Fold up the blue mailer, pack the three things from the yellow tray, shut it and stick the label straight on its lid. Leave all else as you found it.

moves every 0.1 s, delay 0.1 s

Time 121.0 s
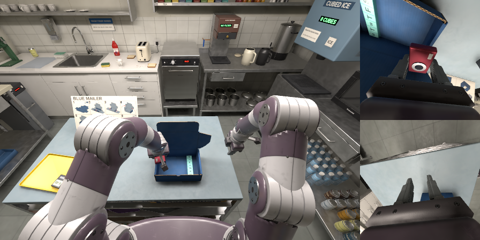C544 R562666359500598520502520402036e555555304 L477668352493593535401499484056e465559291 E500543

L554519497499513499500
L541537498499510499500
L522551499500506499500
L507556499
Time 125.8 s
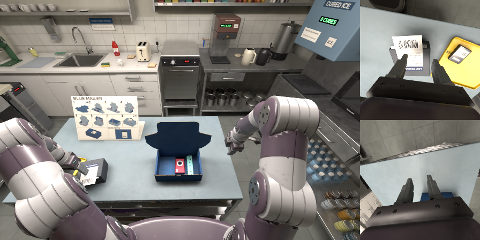C544 R562666359500598520502520402036e555555304 L368673328508599509400508503063e403567292 E500543

L440500488513508502500
L441503488514510504500
L444511489515512504500
L455515491513511504500
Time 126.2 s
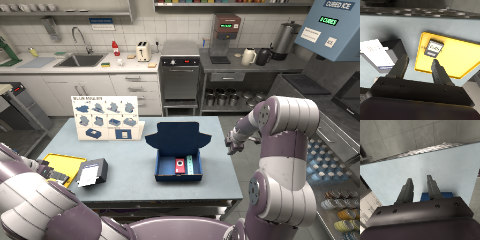C544 R562666359500598520502520402036e555556304 L343675323509596528402504519063e388579284 E500543

L475510494507506503500
hold
hold
hold
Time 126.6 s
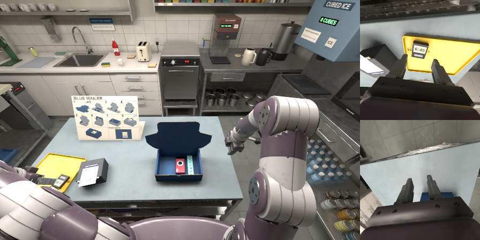C544 R562666359500598520502520402036e555556304 L337678322509594533403501524063e385584282 E500543

L499515504500502501507
L497532510500503500500
L499538512501503500500
L502533511
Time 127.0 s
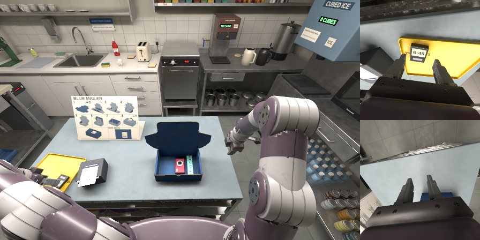C544 R562666359500598520502520402036e555556304 L336689325510594533404500528070e382593285 E500543

L504522508
L503511504
L502504500
L501500499500500500500
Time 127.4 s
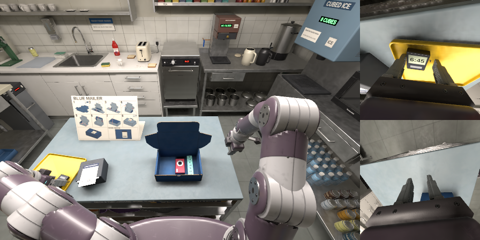C544 R562666359500598520502520402036e555556304 L336696328510594533404500528070e381598286 E500543

L500499499
hold
L501499499500500500497
hold
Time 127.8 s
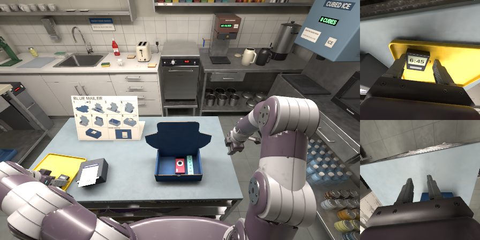C544 R562666359500598520502520402036e555556304 L336696328510594533404500528070e381599287 E500543

hold
L501498499500500500497
hold
L501499499500500500497
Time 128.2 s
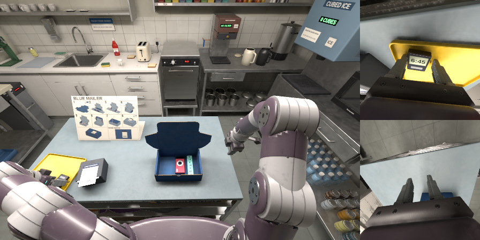C544 R562666359500598520502520402036e555556304 L336696328510594533404500528064e381599287 E500543

L501499499
L501499499500500501497
hold
L501498499500500500497
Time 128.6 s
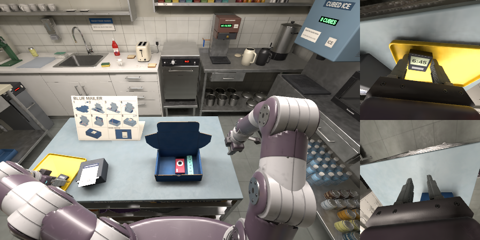C544 R562666359500598520502520402036e555556304 L336696328509594533404500528058e381598287 E500543

hold
L501499499500500500497
hold
L501499499500500500497
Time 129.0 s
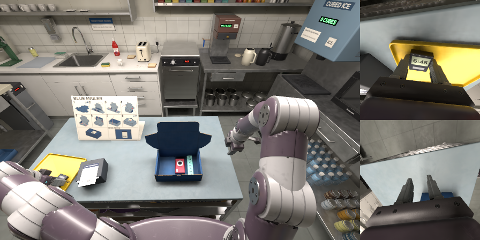C544 R562666359500598520502520402036e555556304 L336696328510594533404500528051e381599287 E500543

hold
L501499499500500500497
L502495500501500500497
L506474500501500501497
L512452500500498502500
L521444502495493503497
L531449504489489503500
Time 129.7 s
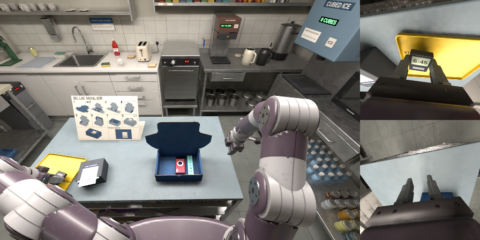C544 R563666359500598520502520402036e556556304 L340683328507594533403498525051e388582286 E500543

L543464506486488503500
L552479507486489502500
L557489508487491503500
L558495508488493504500
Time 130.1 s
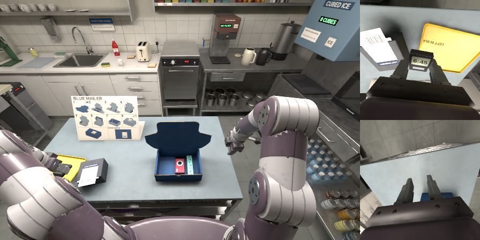C544 R562666359500598520502520402036e555556304 L358669331498599514400496509051e405566292 E500543

L559498508491495505500
L559498508493496506500
Re500500500 L560498507495498506500e536485512
L560499507498499507500
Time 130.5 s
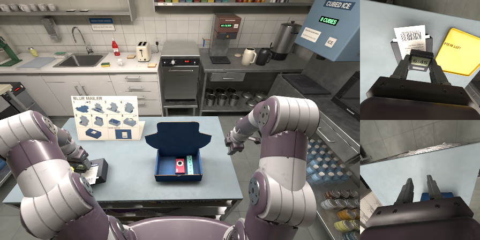C544 R562666359500598520502520402036e555556303 L383669335488599501401488503051e421559298 E500543

L560499508501500507500
L560499508503501505500
L560498508505502504500
L561499509507503503500
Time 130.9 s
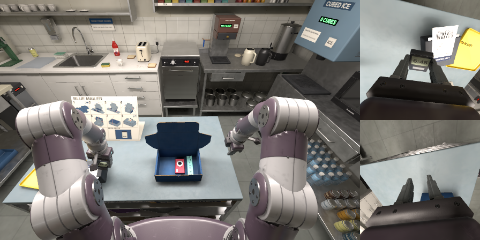C544 R562667359500598520502520402036e555556303 L408669339478598503403478503051e437556299 E500543

L561499509509503500500
L562499508510503498500
L562499508510502496500
L563499508511502493500
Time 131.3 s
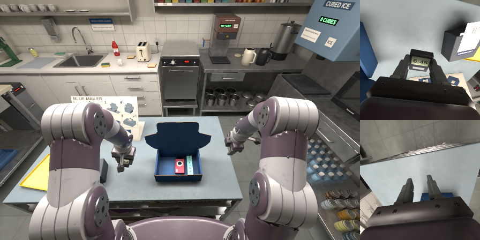C544 R562667359500598520502520402036e555556303 L434669344477596516403476504051e451555295 E500543

L563500508510501490500
L564500509509500488500
L565500509508499486500
L561504508506498485500
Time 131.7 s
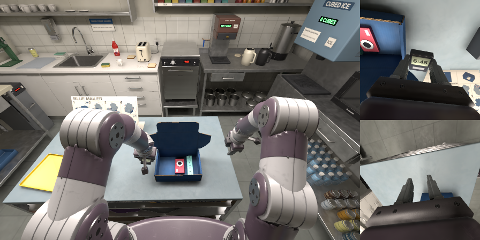C544 R562667359500598520502520402036e555556304 L460668348489595530401488502051e460556292 E500543

L549521506504498490500
L534539504502498495500
L518551502
L506554500
